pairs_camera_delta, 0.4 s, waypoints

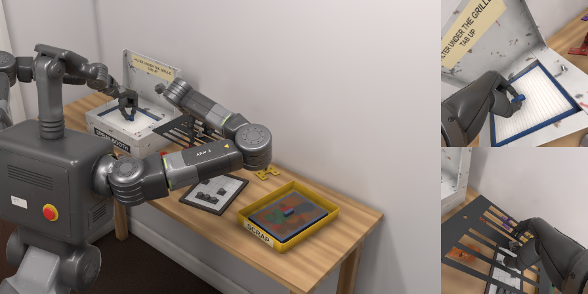R -64 -39 1781, -1 84 54, 66 -40 63, 53, tips 16 12 124, 24 80 125, 6 80 125, -10 43 56, -22 41 51. L -330 -115 2027, 1 82 57, -66 43 -62, 2, tips 16 -33 124, 16 -56 125, 6 -46 63, -10 -43 56, -22 -42 51. Base. Camera 1087, 1 -84 -54

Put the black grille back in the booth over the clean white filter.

R: position x=+0 y=-1 z=-1 rotation rx=+0.1 ry=+0.0 rz=+0.0 grip=-15 thumb thumb_x=+1 thumb_y=+22 thumb_z=-4 index index_x=-1 index_y=-11 index_z=-2 middle middle_x=+0 middle_y=-11 middle_z=-2 ring ring_x=+0 ring_y=+0 ring_z=+0 little little_x=+0 little_y=+0 little_z=+0 | L: position x=+0 y=+4 z=+2 grip=-2 thumb thumb_x=+1 thumb_y=-11 thumb_z=-3 index index_x=+2 index_y=+10 index_z=-4 middle middle_x=+0 middle_y=+1 middle_z=+1 ring ring_x=+0 ring_y=+0 ring_z=+0 little little_x=+0 little_y=+0 little_z=+0 | base forward=+0 left=+0 turn_left=+0.0
